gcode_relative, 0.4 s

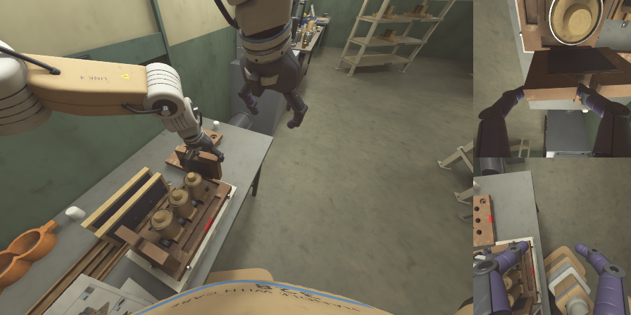R 382 -105 501, 32 -28 -90, -65 -76 1, 69, tips 0 -43 146, 0 42 147. L 494 64 268, 31 -14 -94, 41 91 0, 67, tips 0 41 146, 0 -43 146. Base. Camera 98 -6 688, 67 -5 -74, -8 -100 0

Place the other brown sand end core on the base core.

T1 G91 G1 X0.4 Y-0.2 Z-0.2 A0.0 B0.0 C0.0 S69.4
T2 G91 G1 X-17.9 Y-14.7 Z-19.1 A-0.2 B0.2 C-4.4 S52.2
